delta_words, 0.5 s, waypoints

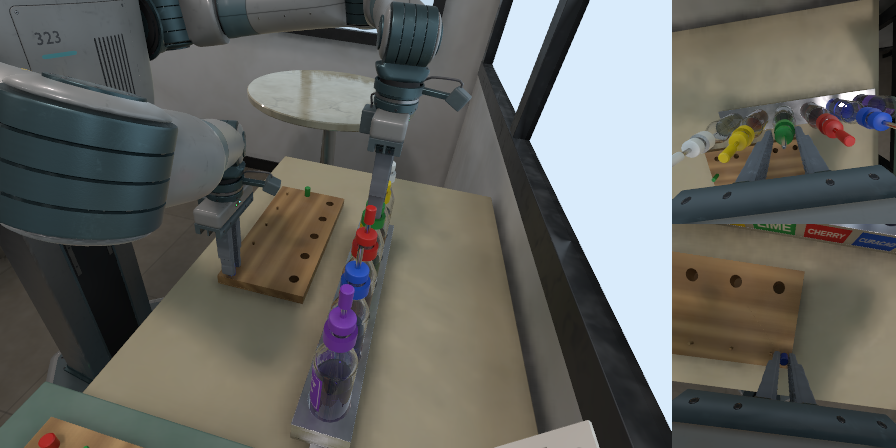R -160 513 545, 0 100 0, -24 0 -97, 15. L 101 332 531, 0 100 0, -24 0 -97, 41. Base. Camera 559, 6 59 81, 100 -9 0

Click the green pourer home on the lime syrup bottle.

R down 1 close 15 L up 17 away 1 close 29 B500500500
